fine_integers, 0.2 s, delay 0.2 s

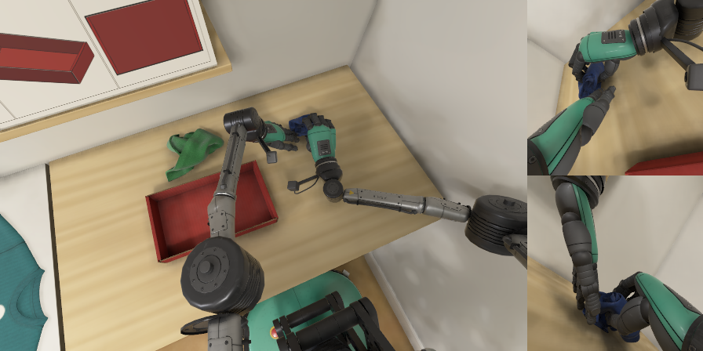R 637 -177 44, 80 -19 -58, 56 -11 82, 18, tips 16 31 124, 21 64 125, 4 63 125, -13 58 122, -28 60 109. L 613 -44 8, -4 17 -98, -20 96 17, 31, tips 56 -104 74, 26 -143 97, 4 -155 100, -17 -142 101, -39 -121 88. Base. Camera 300 103 676, 35 -14 -93, -38 -93 0
63705,-17719,4424,17746,14362,7250,1784,1557,3064,12389,2117,6401,12504,366,6296,12502,-1269,5832,12179,-2752,6008,10929,61301,-4406,758,3181,-30953,-2707,3061,5565,-10368,7425,2640,-14327,9679,437,-15532,9999,-1736,-14185,10144,-3909,-12061,8825,0,0,0

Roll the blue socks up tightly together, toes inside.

65041,-17985,4563,17752,14367,7247,1656,1495,3214,12361,2115,6328,12530,365,6286,12499,-1267,5812,12175,-2747,6005,10931,61293,-4291,623,3184,-30912,-2830,2917,5565,-10363,7431,2638,-14290,9710,452,-15131,10391,-1808,-14502,9726,-3954,-12287,8492,-4,10,-4
